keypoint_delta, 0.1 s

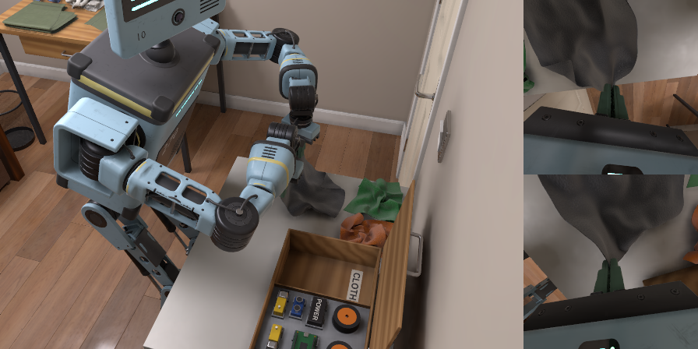R 40 1004 987, 0 100 1, 91 0 -42, 2. L 101 1003 1159, 0 100 0, -80 0 60, 3. Base. Camera 1096, -1 69 73, 100 2 0

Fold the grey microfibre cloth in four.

R494464492502500498494500502 L490463494495500499505500498
